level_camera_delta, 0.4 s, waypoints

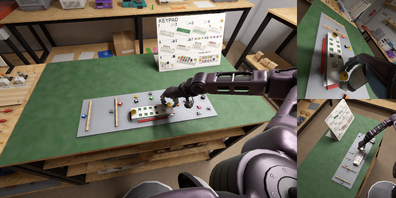R 97 509 371, 1 100 0, -87 0 50, 33, tips 11 16 105, 20 61 105, 6 62 106, -8 34 56, -18 33 50. Base. Head -24 52. Camera 557, 0 78 62, 100 0 0

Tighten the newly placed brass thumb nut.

R500500500499501501487t502508500i500490500m500494499l501500500 B500500500 E501500
